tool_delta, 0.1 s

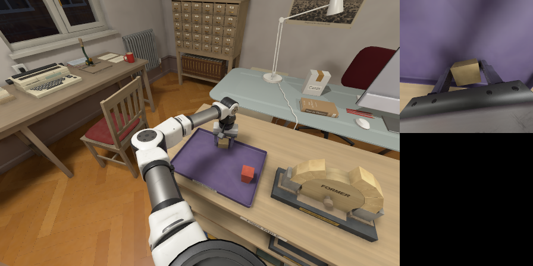R 118 597 557, 0 100 0, -99 0 15, 66. Base. Camera 619, 0 68 73, 100 0 0

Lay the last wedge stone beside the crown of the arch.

R500500500500500500472 B500500500
